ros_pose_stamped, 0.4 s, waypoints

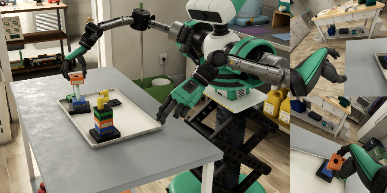R 672 -223 167, 3 18 -98, 99 -11 1, 50, tips 14 11 124, 25 76 126, 7 76 125, -10 43 56, -22 42 51. L 510 346 209, 19 -36 -91, -89 -45 -1, 71, tips 15 -3 124, 24 -90 125, 6 -90 125, -10 -41 66, -21 -39 60. Base. Camera 962 1161 685, -38 -83 -41, -91 42 -1
right_pose: {position: {x: 0.6722, y: -0.2226, z: 0.1671}, orientation: {x: -0.741, y: -0.665, z: -0.073, w: 0.057}}
right_gripper: {position: 0.0501}
right_thumb: {thumb_x: 0.0143, thumb_y: 0.0105, thumb_z: 0.1243}
right_index: {index_x: 0.0246, index_y: 0.0757, index_z: 0.1257}
right_middle: {middle_x: 0.0066, middle_y: 0.0756, middle_z: 0.1252}
right_ring: {ring_x: -0.0099, ring_y: 0.0430, ring_z: 0.0559}
right_little: {little_x: -0.0219, little_y: 0.0419, little_z: 0.0506}
left_pose: {position: {x: 0.5099, y: 0.3462, z: 0.2090}, orientation: {x: 0.833, y: -0.512, z: 0.179, w: 0.106}}
left_gripper: {position: 0.0713}
left_thumb: {thumb_x: 0.0153, thumb_y: -0.0034, thumb_z: 0.1243}
left_index: {index_x: 0.0239, index_y: -0.0899, index_z: 0.1253}
left_middle: {middle_x: 0.0062, middle_y: -0.0895, middle_z: 0.1250}
left_ring: {ring_x: -0.0099, ring_y: -0.0406, ring_z: 0.0664}
left_little: {little_x: -0.0215, little_y: -0.0388, little_z: 0.0596}
base: {forward: 0.0000, left: 0.0000, turn_left: 0.000}

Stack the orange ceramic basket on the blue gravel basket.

right_pose: {position: {x: 0.6721, y: -0.2232, z: 0.1501}, orientation: {x: -0.741, y: -0.665, z: -0.073, w: 0.057}}
right_gripper: {position: 0.0350}
right_thumb: {thumb_x: 0.0161, thumb_y: 0.0408, thumb_z: 0.1184}
right_index: {index_x: 0.0232, index_y: 0.0611, index_z: 0.1231}
right_middle: {middle_x: 0.0055, middle_y: 0.0601, middle_z: 0.1209}
right_ring: {ring_x: -0.0100, ring_y: 0.0432, ring_z: 0.0558}
right_little: {little_x: -0.0216, little_y: 0.0419, little_z: 0.0505}
left_pose: {position: {x: 0.5098, y: 0.3463, z: 0.2091}, orientation: {x: 0.833, y: -0.512, z: 0.179, w: 0.107}}
left_gripper: {position: 0.0716}
left_thumb: {thumb_x: 0.0154, thumb_y: -0.0033, thumb_z: 0.1244}
left_index: {index_x: 0.0240, index_y: -0.0904, index_z: 0.1252}
left_middle: {middle_x: 0.0063, middle_y: -0.0900, middle_z: 0.1250}
left_ring: {ring_x: -0.0099, ring_y: -0.0407, ring_z: 0.0659}
left_little: {little_x: -0.0213, little_y: -0.0387, little_z: 0.0597}
base: {forward: 0.0000, left: -0.0001, turn_left: 0.000}
